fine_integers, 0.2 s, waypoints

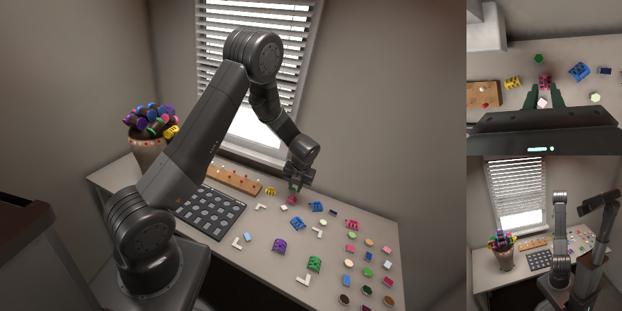R 518 -357 83, 26 -5 -97, -21 -98 -1, 24. Base. Camera -203 -259 672, 81 19 -56, 26 -96 6
51777,-35719,8303,30784,-3330,4115,2366,0,0,0

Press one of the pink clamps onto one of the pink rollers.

51817,-35873,7400,30720,-3229,4009,2366,-4,0,0
